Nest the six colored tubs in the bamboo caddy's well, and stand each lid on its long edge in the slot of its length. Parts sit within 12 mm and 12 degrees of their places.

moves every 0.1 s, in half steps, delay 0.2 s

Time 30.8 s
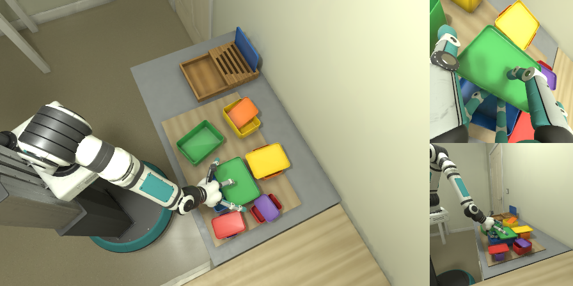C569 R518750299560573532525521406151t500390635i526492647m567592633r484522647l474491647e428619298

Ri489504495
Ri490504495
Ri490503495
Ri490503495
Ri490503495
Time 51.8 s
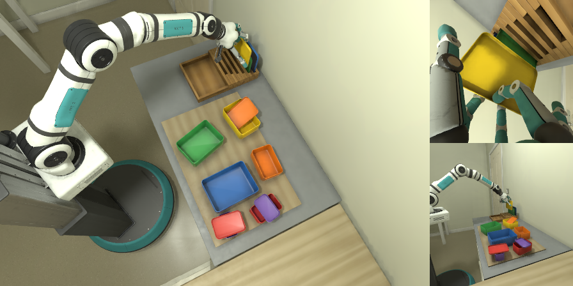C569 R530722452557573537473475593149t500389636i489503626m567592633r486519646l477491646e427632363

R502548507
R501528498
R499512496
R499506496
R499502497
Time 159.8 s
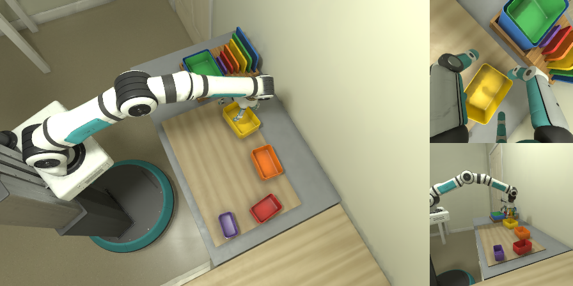C569 R530739391476591534594513532141t500426647i529491647m544561647r450570647l420474647e453650340

hold
R496498501
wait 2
R498498499
hold
Rr502497500l503501500
Rr504494501l506502501
Rr504494501
Rr504494501l506502500
Rr504495500l505502500
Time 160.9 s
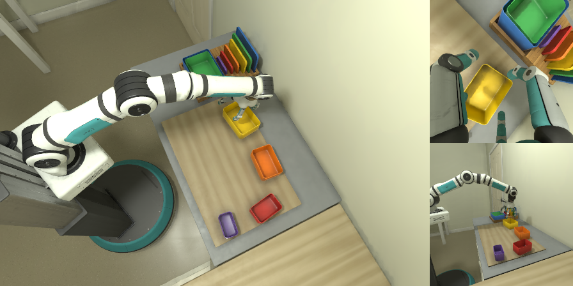C569 R530739391476591534594513532139t500426647i529491647m544561647r451567647l423475648e453649340

Rr503495500l505502500
Rr503495500l505502500
Rr503495499l505502499
Rr503496499l505501499
Rr503496499l505501499
Rr502497499
hold
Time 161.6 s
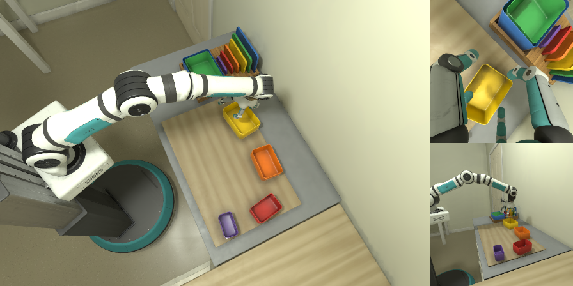C569 R530739391476591534594513532129t500426647i529491647m544561647r459555647l435479647e453649340

Rr501499500l501501500
R498500499
R496512501500504500500
R495524502500506500500
R497534501
R498536499
R498534499
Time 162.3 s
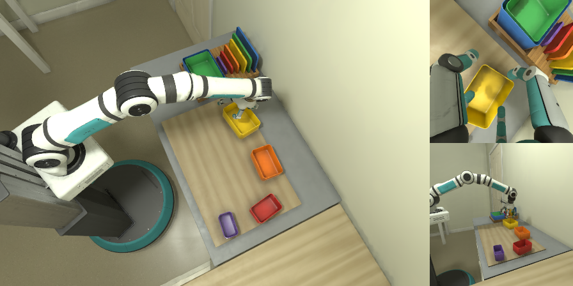C569 R530743391476591535595513529127t500426647i529491647m544561647r461553647l437480647e453650340

R498528499
R496520499
R496512499
R498504499
hold
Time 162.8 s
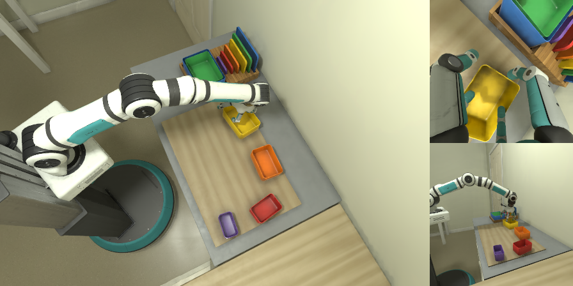C569 R529751391476591535595514529127t500426647i529491647m544561647r461553647l437480647e455654341

R498498499
hold
Rr494508500l490497500
hold
Rr495508500l491497500
Rr495508499l490496499
Rr495511498l488493497
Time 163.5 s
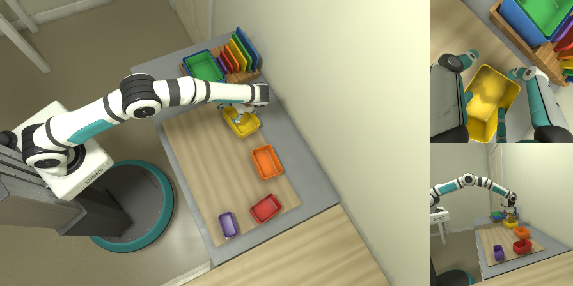C569 R530751391476591535595513529131t500426647i529491647m544561647r458557647l432479647e455654341

Rr495514497l485490495
Rr496518496l486487495
Rr499521495l487484494
R498500499502500501500r499521494l488484494
hold
